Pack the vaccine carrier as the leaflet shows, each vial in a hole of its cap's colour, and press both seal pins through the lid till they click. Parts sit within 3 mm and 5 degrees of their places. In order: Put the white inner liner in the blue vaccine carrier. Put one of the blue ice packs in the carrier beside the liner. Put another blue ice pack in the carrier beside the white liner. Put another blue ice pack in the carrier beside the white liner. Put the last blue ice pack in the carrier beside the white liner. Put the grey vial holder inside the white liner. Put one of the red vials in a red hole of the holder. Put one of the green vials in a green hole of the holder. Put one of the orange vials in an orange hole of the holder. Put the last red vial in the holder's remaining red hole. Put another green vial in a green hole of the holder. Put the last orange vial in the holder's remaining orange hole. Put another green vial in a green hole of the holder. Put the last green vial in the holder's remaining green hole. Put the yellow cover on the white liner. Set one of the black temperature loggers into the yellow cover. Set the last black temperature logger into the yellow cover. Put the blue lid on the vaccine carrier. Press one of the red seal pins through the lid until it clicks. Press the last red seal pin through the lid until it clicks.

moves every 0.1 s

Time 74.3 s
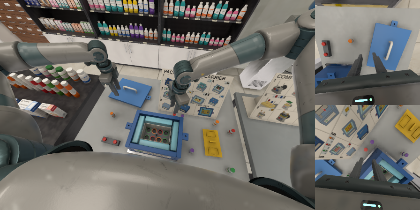C558 R524637328499600499535499406036e601534322 L436633356500600500503500600039e361551319

R520550521
R509552508
R504543502
R502527500
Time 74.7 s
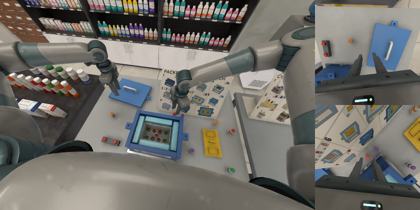C558 R528652331500600499541499409036e603545321 L436633356500600500503500600039e361551318

hold
hold
hold
hold
hold
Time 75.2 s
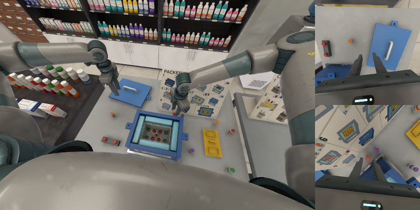C558 R528654331500600500541500409036e603547322 L436633356500600500503500600039e361551318

R500504498e494502502
R500509498
R500515498500500499500
R500519498
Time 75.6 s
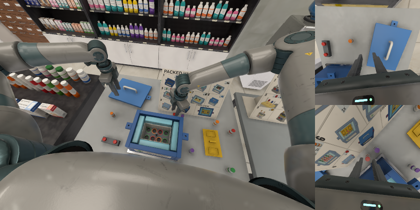C558 R528656331500600500541500409036e602548322 L436633356500600500503500600039e361551318

R500521498
R501520498
R501515499
hold
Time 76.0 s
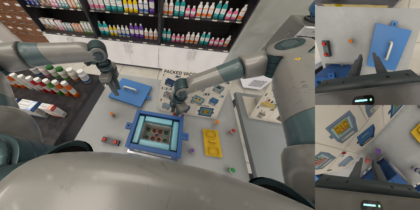C558 R528662331501600499541499409036e601553323 L436633356500600500503500600039e361551318

hold
R500500499501499500478
hold
hold
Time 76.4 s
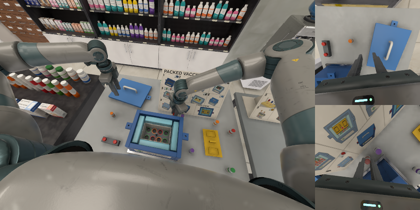C558 R528664331501600500542500409021e600554323 L436633356500600500503500600039e361551318

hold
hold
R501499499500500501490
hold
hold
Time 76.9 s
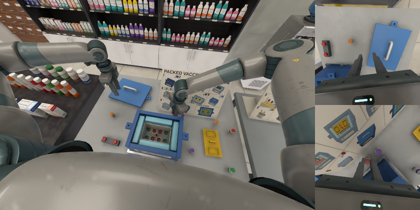C558 R528664331500600500542500409021e601554323 L436633356500600500503500600039e361551318

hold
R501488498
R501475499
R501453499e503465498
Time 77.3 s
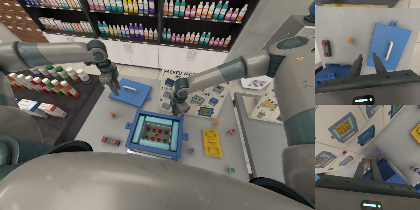C558 R528661331500600500542500409021e602552322 L436633356500600500503500600039e361551318

R501436499
R500423498
R499418496
R493421489499497499500
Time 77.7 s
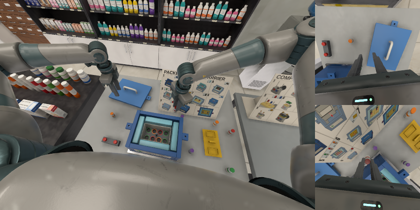C558 R528641331500600501542501409021e604538320 L436634356500600500503500600039e361552319

R487429481499491499490e495450492
R479446471499481499490
R473463464500471500490
R468479457500464500500
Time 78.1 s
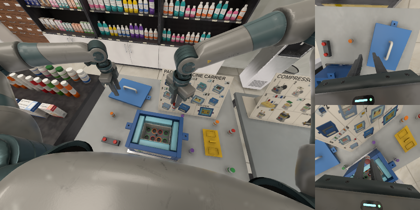C558 R521620323500600501560500420021e601523319 L436633356500600500503500600039e361551319

R464491453499460500500
R463503452499459500500e455502516
R464514453499458500500e452510518
R468529458499460501500e453522518
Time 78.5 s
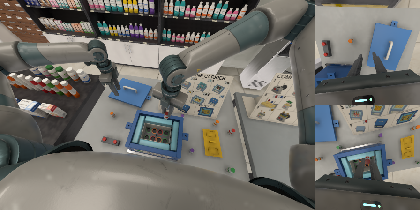C558 R509621309501600500588499453021e588522324 L436633356500600500503500600039e361551319

R474542464499463501500
R483557474500474501500
R490565484500485501500
R495561491
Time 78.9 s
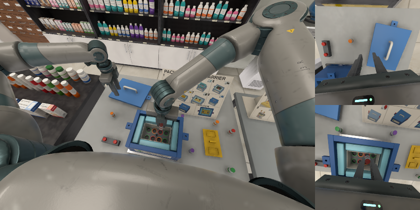C558 R504639301500600500598500479021e576535329 L436633356500600500503500600039e362551319

R498549495
R500530497
R501515498
hold
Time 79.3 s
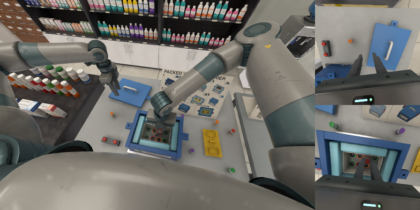C558 R503649301500600500598500480021e574546330 L436633356500600500503500600039e361551318

hold
hold
R501500499
Re498496500
R500502499501500500500
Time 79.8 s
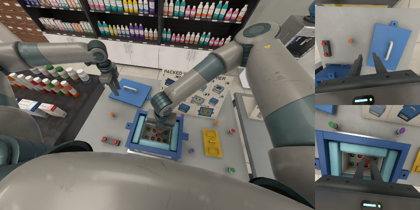C558 R503649301500600500598500480021e574546330 L436633356500600500503500600039e361551319

R500504499
R500506499
R500506499501500499500
R500507499
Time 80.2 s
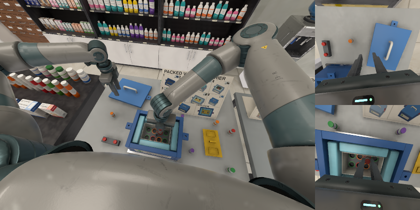C558 R503651301500600501598500480021e573546331 L436633356500600500503500600039e361551319

R500507499
R501507499501500500500
R501507499
R501507499
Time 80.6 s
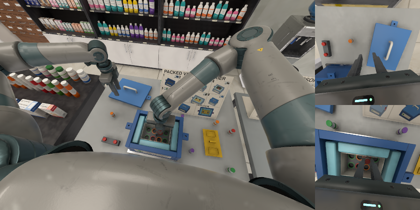C558 R503654301501600501598500480021e572548331 L436633356500600500503500600039e361551319

R501508499
R501508499
R500507499
R500506499
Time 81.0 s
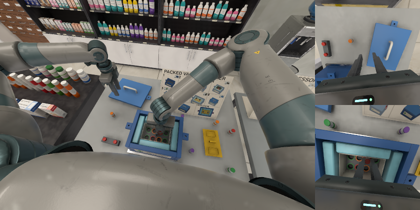C558 R503656301501600502598500480021e572551331 L436633356500600500503500600039e361551319

hold
R501499499
hold
hold
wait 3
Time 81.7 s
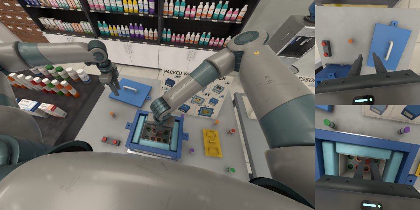C558 R503656301501600502598500480021e572551331 L436633356500600500503500600039e361551319

R501499499500500500510
R501499499500500500503
hold
hold
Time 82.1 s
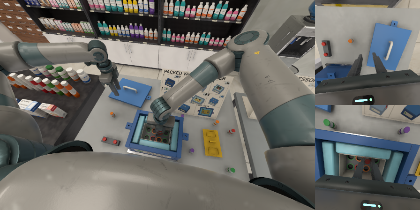C558 R503656301501600501598500480024e572551331 L436633356500600500503500600039e361551319

hold
hold
R500489498 L507502495500505500496
R502476498 L514506491500510500500
R507458500 L526511485500519500500
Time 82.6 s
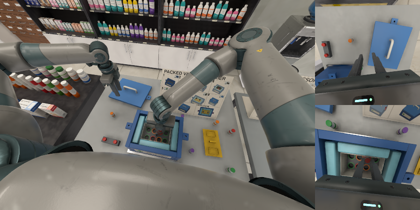C558 R503652301501600501598500480024e572549331 L438634355500600500509500600035e362552319

R517445501 L535516479500526500500
R536446503e544451487 L543519475500531500500
R555456505e565455480 L547522471500535500500
R571470507e581466472 L550523471500537500500
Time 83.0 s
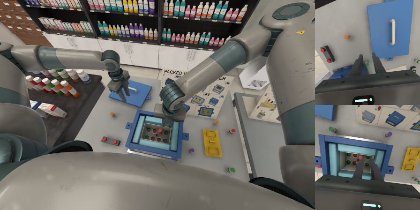C558 R512638302501600502598500480024e583535328 L449640349500600500536500593035e370555326

R579480508e590476464 L550524470500537500500
R583487508499500500500e594482455 L547524472500536500500
R584489508e592486447 L541525475500533499500
R584490508e590488439 L530525481500524499500
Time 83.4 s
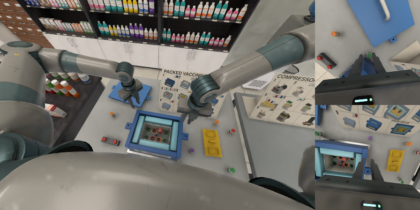C558 R536633305500600501598501480024e611528315 L463647341499600500569501572035e381560335

R584490508e585490432 L520524487
R584491508e578493427 L510518492
R583492508e574504422
R581493508499500499500e568514421
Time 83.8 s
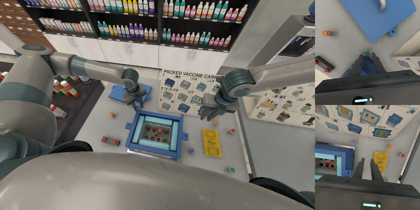C558 R565630308499600501598501480024e637526292 L468654338500600500577500564035e386564338

R576495507
R559504505e540523445
R540513503e523526467 L500500500
R521514501e513522484
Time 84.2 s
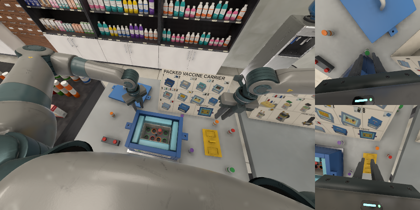C558 R583632310499600500598501481024e652533273 L468654338500600500577500564035e386565338

L499500500
hold
hold
hold
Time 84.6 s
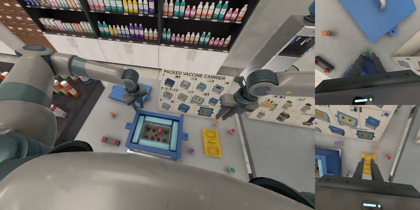C558 R585633310500600500598500481024e654536271 L468654338500600500577500564035e386565338

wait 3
R499499500 L499500499
R498499500 L498500500
hold
hold
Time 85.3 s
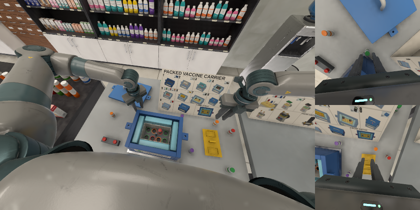C558 R584633311500600500598500481024e653536271 L468655338500600500577500564035e386565338

hold
hold
L500503498
L500508498
L500515498
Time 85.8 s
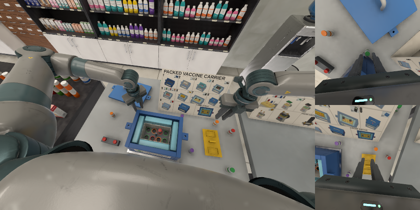C558 R584633311500600500598500480024e653536271 L468655338500600500577500564035e386565338

L499519499
L499521499
L499519499501501500500
L500514499
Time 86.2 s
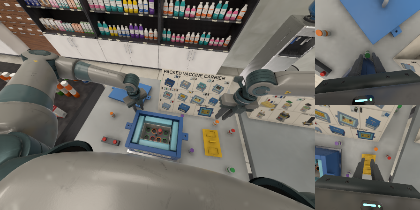C558 R584633311500600500598500481024e653536271 L467662338500600500577500564035e386569337

hold
hold
L499500499500500500478
hold
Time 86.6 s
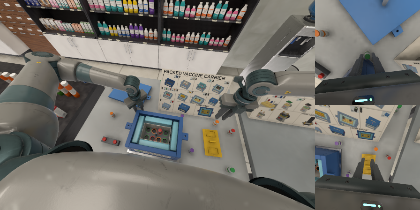C558 R584633311500600500598500481024e653536271 L468664338500600500578500563021e387570337

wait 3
L500499499500500500490
hold
hold
L500487499e500491502
L500473499e498481503
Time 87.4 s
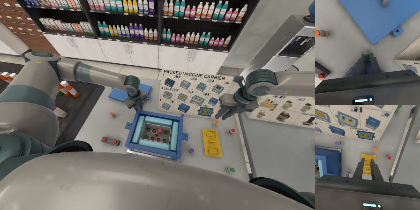C558 R584633311500600500598500480024e653536271 L468663338500600500578500563020e387570337

L499452499
L499434499
L500421498
L501415497
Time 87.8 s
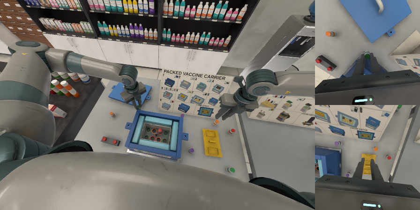C558 R584633311500600500598500481024e653536271 L468646338500600501577499563020e385559338

L508418491500504500500
L518426482500509500500e515454509
L534446468500519500500
L549468456500529499500
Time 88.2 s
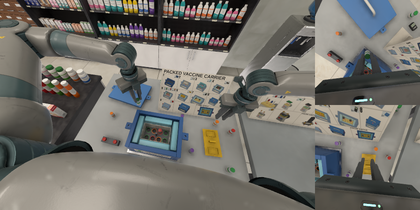C558 R584633311500600500598500480024e654536271 L472622334501600501582499557020e388545340

L559487446499536499500
L565499442499539499500
L566507440500539498500
L565513441500539498500
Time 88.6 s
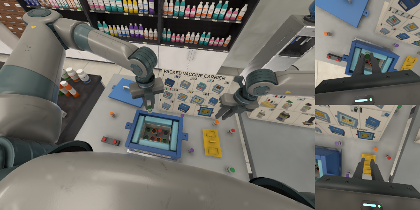C558 R584633311500600500598500480024e653536271 L491620317501600501598499521020e413543350

Re500499501 L559525445500537497500e592521515
L551538452500533497500
L536555465499523498500
L522566478
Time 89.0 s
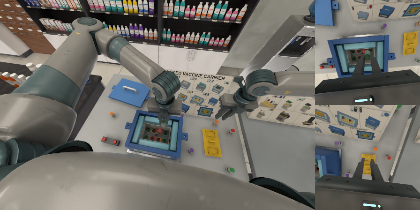C558 R584633311500600500598500480024e653536272 L508631302503600500599497484020e440552354

L510563489
L503551495
L500532497
L499516498501500499500
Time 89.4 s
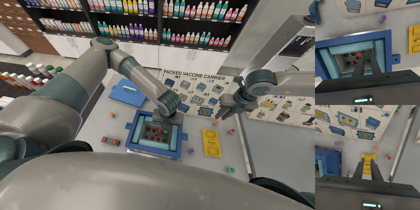C558 R584633311500600500598500481024e653536272 L511648299504600499598496480020e444566352

hold
hold
hold
hold
hold
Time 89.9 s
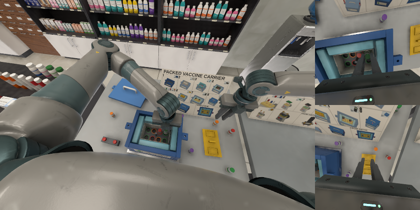C558 R584633311500600500598500480024e653536272 L511650299504600499598496480020e444567352

L499500499
L499502499
L499504499500499499500
L499506499
L498507499
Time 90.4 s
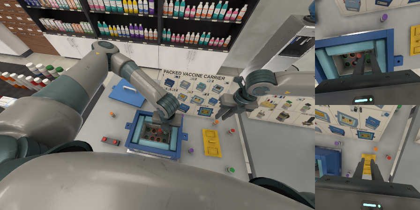C558 R584633311500600500598500480024e653536272 L511651299505600499598495481020e443568352

L498507499500500499500
L499507499
L499507499
L499507499
